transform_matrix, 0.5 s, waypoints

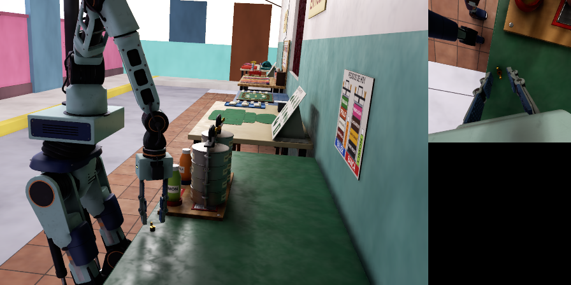R 319 -208 47, -1 1 -100, 88 48 0, 40. Base. Camera 607 -1243 548, -11 96 -25, 99 13 5
matrix: -0.476 0.879 -0.005 0.319 0.879 0.476 0.012 -0.208 0.013 0.001 -1.000 0.047; gripper: 0.040
base: 0.000 0.000 0.000

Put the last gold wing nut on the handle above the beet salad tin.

matrix: -0.499 0.867 -0.006 0.318 0.867 0.499 0.012 -0.210 0.013 0.001 -1.000 0.027
